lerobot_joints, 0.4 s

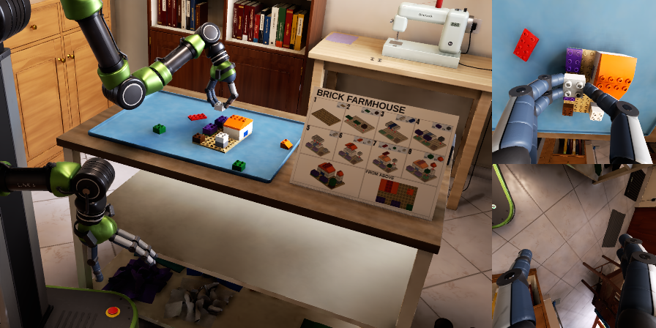R joints 1 -33 129 0 -105 0, 308 -226 2, 52 -2 -86, 86 -3 52, 126, tips 0 -75 146, 12 74 147, -12 74 147. L joints 47 15 102 36 -99 121, 452 533 109, -2 2 -100, 92 -40 -3, 25, tips 0 21 144, 12 -21 146, -12 -21 146. Torso joints 604. Base. Camera 586 -1149 817, -2 87 -49, 100 6 7
{"right_j1.pos": 1.3, "right_j2.pos": -32.9, "right_j3.pos": 129.0, "right_j4.pos": 0.0, "right_j5.pos": -104.9, "right_j6.pos": 0.5, "right_grip.pos": 100, "right_thumb_x.pos": 0.0, "right_thumb_y.pos": -74.9, "right_thumb_z.pos": 145.6, "right_index_x.pos": 11.5, "right_index_y.pos": 73.7, "right_index_z.pos": 146.7, "right_middle_x.pos": -11.5, "right_middle_y.pos": 73.7, "right_middle_z.pos": 146.7, "left_j1.pos": 47.2, "left_j2.pos": 15.2, "left_j3.pos": 101.5, "left_j4.pos": 36.3, "left_j5.pos": -99.4, "left_j6.pos": 120.9, "left_grip.pos": 20, "left_thumb_x.pos": 0.0, "left_thumb_y.pos": 20.8, "left_thumb_z.pos": 143.9, "left_index_x.pos": 11.5, "left_index_y.pos": -21.4, "left_index_z.pos": 146.2, "left_middle_x.pos": -11.5, "left_middle_y.pos": -21.3, "left_middle_z.pos": 146.3, "t1.pos": 604.1, "forward.pos": 0.0, "left.pos": 0.0, "turn_left.pos": 0.0}

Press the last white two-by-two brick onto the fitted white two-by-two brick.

{"right_j1.pos": 1.4, "right_j2.pos": -33.0, "right_j3.pos": 129.0, "right_j4.pos": 0.0, "right_j5.pos": -104.9, "right_j6.pos": 0.4, "right_grip.pos": 100, "right_thumb_x.pos": 0.0, "right_thumb_y.pos": -74.8, "right_thumb_z.pos": 145.6, "right_index_x.pos": 11.5, "right_index_y.pos": 73.6, "right_index_z.pos": 146.8, "right_middle_x.pos": -11.5, "right_middle_y.pos": 73.6, "right_middle_z.pos": 146.8, "left_j1.pos": 33.2, "left_j2.pos": 7.4, "left_j3.pos": 112.9, "left_j4.pos": 31.1, "left_j5.pos": -96.4, "left_j6.pos": 133.0, "left_grip.pos": 8, "left_thumb_x.pos": 0.0, "left_thumb_y.pos": -6.2, "left_thumb_z.pos": 131.0, "left_index_x.pos": 11.5, "left_index_y.pos": 1.1, "left_index_z.pos": 137.7, "left_middle_x.pos": -11.5, "left_middle_y.pos": 1.8, "left_middle_z.pos": 137.3, "t1.pos": 604.1, "forward.pos": 0.0, "left.pos": -0.1, "turn_left.pos": 0.0}
